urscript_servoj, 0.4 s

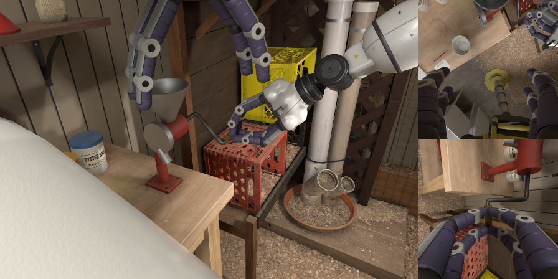R joints 127 9 -141 89 -9 4 152, 899 89 1018, 50 62 -60, 48 38 79, 0, tips 29 -13 234, 29 9 234, -29 10 234, -29 -12 235. L joints 148 33 -120 89 -44 98 -36, 610 289 1304, 0 0 -100, 13 -99 0, 202, tips 29 117 235, 29 -117 235, -29 -117 235, -29 117 235. Torso joints 565. Camera 100 439 1469, 84 -26 -48, -33 -94 -6
servoj([2.2098, 0.1512, -2.4565, 1.5574, -0.1644, 0.0709, 2.6447]) # right
rq_move(255) # right
set_thumb([0.029, -0.013, 0.234]) # right
set_index([0.029, 0.009, 0.234]) # right
set_middle([-0.029, 0.010, 0.234]) # right
set_ring([-0.029, -0.012, 0.235]) # right
servoj([2.5817, 0.5762, -2.0988, 1.5594, -0.7742, 1.7097, -0.6326]) # left
rq_move(0) # left
set_thumb([0.029, 0.117, 0.235]) # left
set_index([0.029, -0.117, 0.235]) # left
set_middle([-0.029, -0.117, 0.235]) # left
set_ring([-0.029, 0.117, 0.235]) # left
set_torso([0.565])

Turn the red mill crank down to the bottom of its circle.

servoj([2.0386, 0.1696, -2.3637, 1.4858, -0.2254, -0.0707, 2.5514]) # right
set_thumb([0.029, -0.011, 0.233]) # right
set_index([0.029, 0.006, 0.233]) # right
set_middle([-0.029, 0.006, 0.232]) # right
set_ring([-0.029, -0.007, 0.233]) # right
